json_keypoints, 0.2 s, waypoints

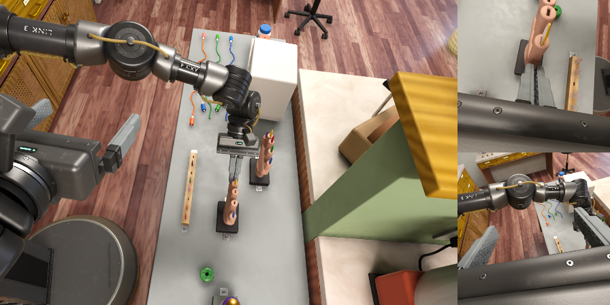R 396 -39 545, 34 86 -37, 93 -36 4, 110. L 660 24 143, -18 -66 -73, -97 26 0, 2. Camera 493 -297 863, 20 48 -85, 97 -21 11
{"right": {"points": [355.0, -142.2, 589.9, 335.7, -15.8, 542.4, 457.1, -62.0, 547.9]}, "left": {"points": [681.8, 103.8, 230.0, 649.7, 27.2, 142.7, 671.2, 21.4, 142.7]}}

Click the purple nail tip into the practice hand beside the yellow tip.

{"right": {"points": [355.6, -142.9, 589.6, 336.2, -16.4, 542.1, 457.6, -62.6, 547.5]}, "left": {"points": [681.9, 103.4, 220.1, 650.9, 26.7, 132.6, 670.3, 21.6, 132.6]}}
